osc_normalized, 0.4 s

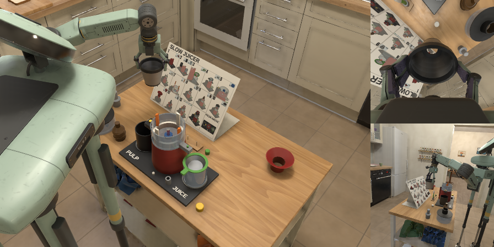R 665 -102 288, 16 7 -99, -29 96 2, 99. Base. Camera -441 -549 1100, 69 19 -70, 26 -97 -1

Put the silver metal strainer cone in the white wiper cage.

[-0.499, -0.292, 0.168, -0.003, -0.014, 0.000, -0.54, 0.000, 0.000, 0.000]
